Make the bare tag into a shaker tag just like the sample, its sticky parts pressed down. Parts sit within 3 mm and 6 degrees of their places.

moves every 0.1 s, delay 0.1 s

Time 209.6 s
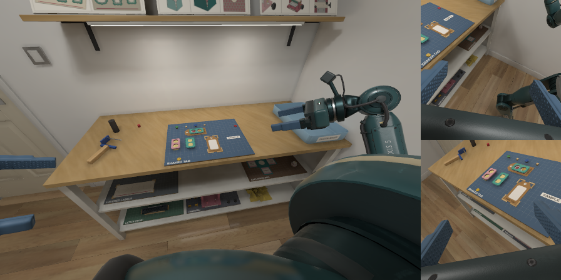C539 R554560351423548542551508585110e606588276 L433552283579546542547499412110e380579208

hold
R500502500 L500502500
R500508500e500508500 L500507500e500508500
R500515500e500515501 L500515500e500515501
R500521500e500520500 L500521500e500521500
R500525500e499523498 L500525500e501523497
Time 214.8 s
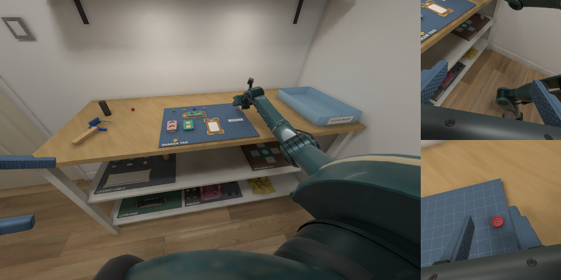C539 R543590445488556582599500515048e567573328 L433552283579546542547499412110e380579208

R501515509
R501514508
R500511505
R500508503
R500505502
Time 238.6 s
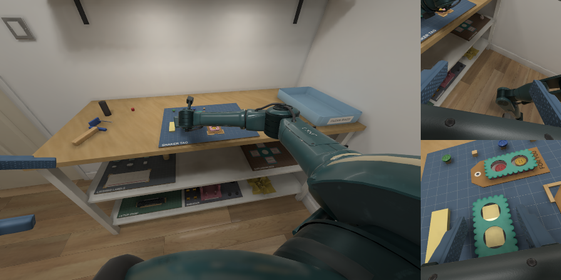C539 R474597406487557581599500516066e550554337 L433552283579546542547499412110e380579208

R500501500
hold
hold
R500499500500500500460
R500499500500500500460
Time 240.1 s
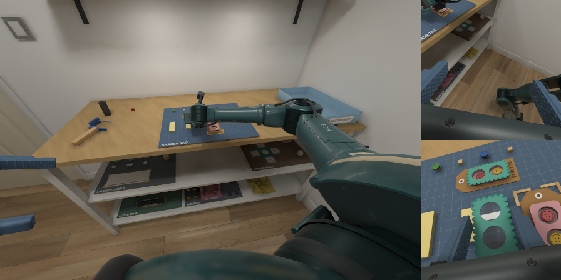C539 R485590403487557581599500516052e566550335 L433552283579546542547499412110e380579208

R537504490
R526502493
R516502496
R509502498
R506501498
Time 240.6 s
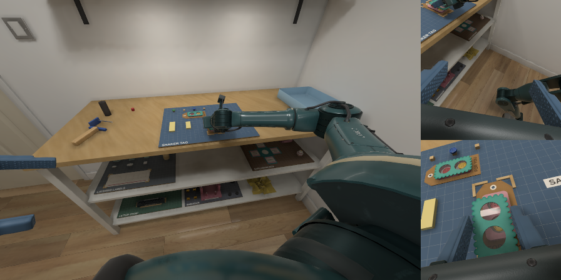C539 R505592397487557581599500516052e582549329 L433552283579546542547499412110e380579208

R504500499
hold
hold
hold
R498503507
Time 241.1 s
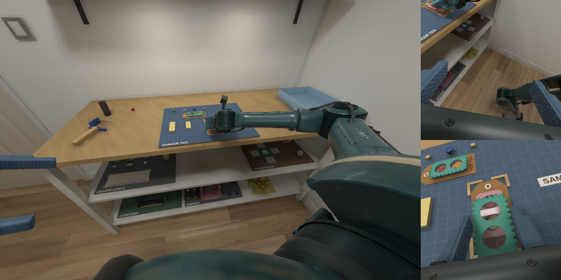C539 R507592397487557581599500516052e584549328 L433552283579546542547499412110e380579208

R496505514
R496508517
R497509515500499500500
R499509509
R499508503e498500501
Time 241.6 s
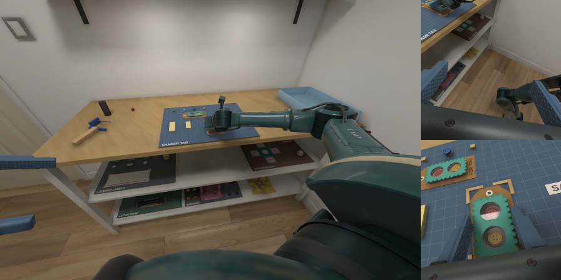C539 R506596404487557581599500516052e581551330 L433552283579546542547499412110e380579208

R500506500e498499501
R500504500
hold
hold
hold
R500502500499500500511
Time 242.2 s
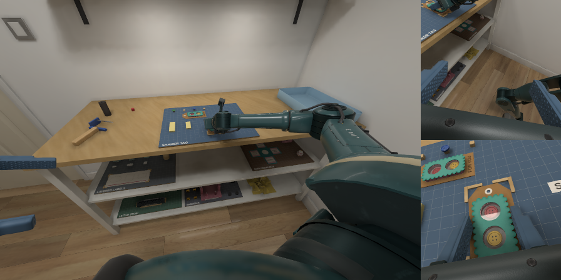C539 R506598404487557581599500516052e580551330 L433553283579546542547499412110e380579208

hold
hold
hold
R500496499
R500490499
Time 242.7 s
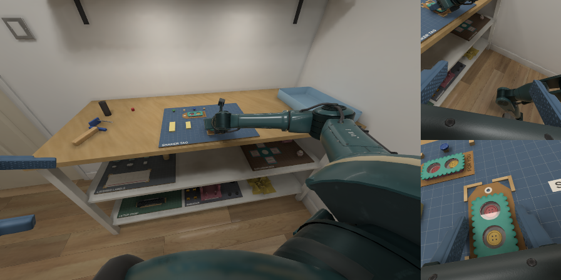C539 R506598404487558580599500516063e580551330 L433552283579546542547499412110e380579208

R500489499500500500461
R500494500
hold
hold
hold
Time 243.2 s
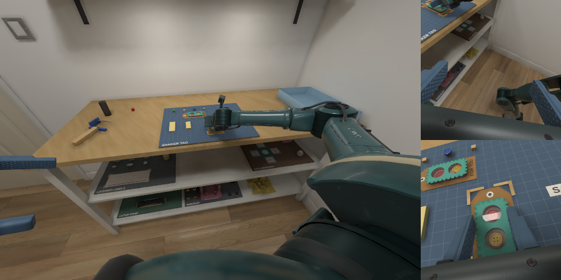C539 R506595404486558580599500517038e580550330 L433552283579546542547499412110e380579208

hold
hold
hold
R500503500
R500507500
R500510500
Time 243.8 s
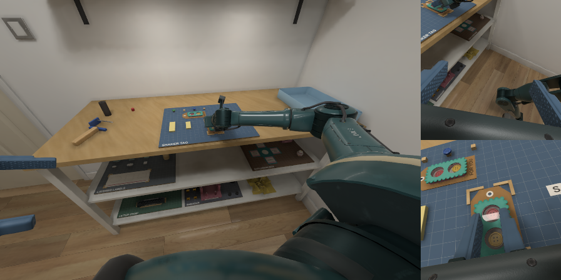C539 R506596404487558580599500516024e580550330 L433552283579546542547499412110e380579208

R500510500
R501512499
R501512499
hold
hold
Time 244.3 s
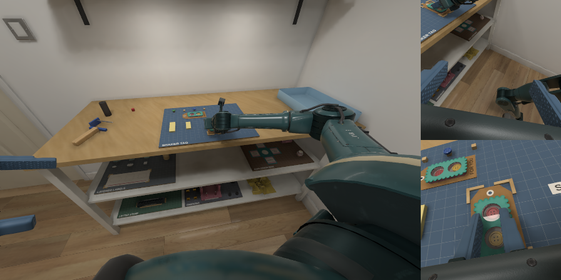C539 R505597404486556582599500517024e580551330 L433553283579546542547500412110e380579208

R502503499
R502494498498500499540
R504480494499500500540
R505468487499500500540
R508466479500501500540e515485494
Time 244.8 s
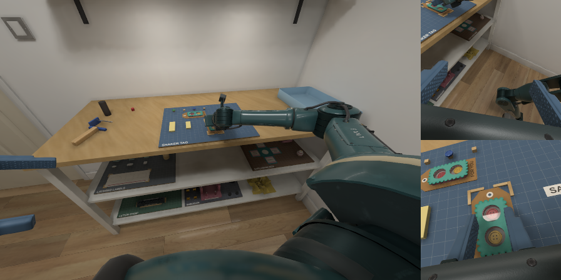C539 R507591402486557581599500517040e582550329 L433552283579546542547499412110e380579208

R510472475500500500540e517486492
R509478478500500500540
R507484484500500500533
R504489490
R503493493
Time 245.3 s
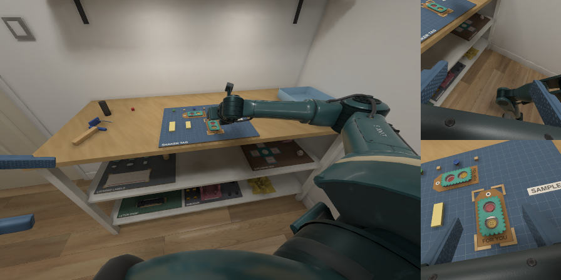C539 R511578391486557581599500516085e589544326 L433552283579546542547499412110e380579208

R502495496
R501497497
hold
R500499500
hold
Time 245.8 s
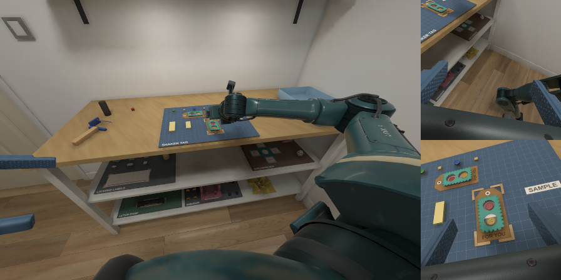C539 R511576389486557581599500516095e591543325 L433552283579546542547499412110e380579208

R500500500
hold
hold
hold
hold
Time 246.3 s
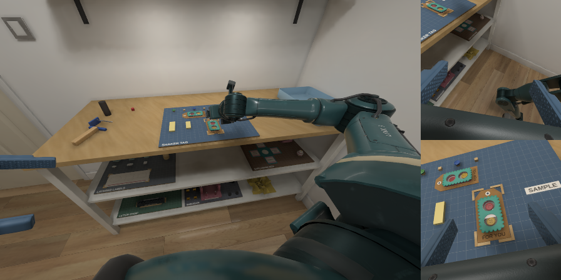C539 R511576389486557581599500516095e591543325 L433552283579546542547499412110e380579208

hold
hold
hold
hold
hold
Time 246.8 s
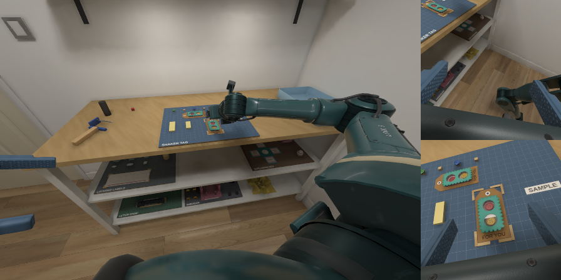C539 R511576389486557581599500516095e591543325 L433552283579546542547499412110e380579208

done
